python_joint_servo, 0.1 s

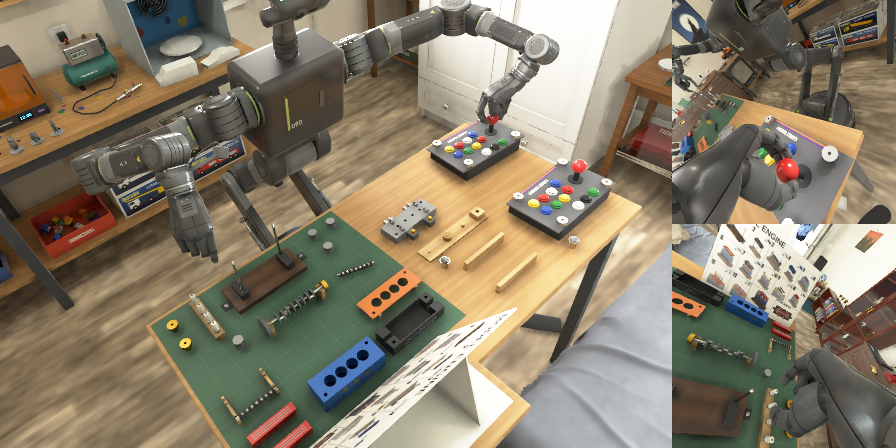R joints 112 100 -76 125 79 -86 40, 370 -459 993, 0 0 -100, 95 -30 0, 19, tips 14 23 124, 15 71 126, 6 43 74, -10 41 66, -22 39 60. L joints 124 71 -120 78 133 -102 -114, 405 441 900, 2 0 -100, 51 86 0, 28, tips 16 -26 124, 24 -68 126, 7 -69 125, -10 -43 56, -22 -42 51. Torso joints 195. Base. Camera 1123 -639 1735, -59 39 -70, 63 77 -10
right.servo_j([1.961, 1.754, -1.334, 2.174, 1.383, -1.495, 0.695])
right.gripper.move(0.019)
right.move_thumb(0.014, 0.023, 0.124)
right.move_index(0.015, 0.071, 0.126)
right.move_middle(0.006, 0.043, 0.074)
right.move_ring(-0.010, 0.041, 0.066)
right.move_little(-0.022, 0.039, 0.060)
left.servo_j([2.165, 1.246, -2.091, 1.365, 2.313, -1.776, -1.992])
left.gripper.move(0.028)
left.move_thumb(0.016, -0.026, 0.124)
left.move_index(0.024, -0.068, 0.126)
left.move_middle(0.007, -0.069, 0.125)
left.move_ring(-0.010, -0.043, 0.056)
left.move_little(-0.022, -0.042, 0.051)
torso.move(0.195)
base.move(0.000, 0.000, 0.000)

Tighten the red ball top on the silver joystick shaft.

right.servo_j([1.963, 1.753, -1.330, 2.174, 1.387, -1.500, 0.694])
right.move_thumb(0.015, 0.024, 0.124)
right.move_index(0.015, 0.070, 0.126)
right.move_ring(-0.010, 0.040, 0.065)
right.move_little(-0.021, 0.040, 0.059)
left.servo_j([2.145, 1.118, -2.110, 1.340, 2.209, -1.955, -2.391])
left.gripper.move(0.013)
left.move_thumb(0.015, -0.040, 0.121)
left.move_index(0.023, -0.060, 0.123)
left.move_middle(0.006, -0.061, 0.123)
left.move_ring(-0.011, -0.043, 0.056)
left.move_little(-0.021, -0.041, 0.052)
torso.move(0.194)
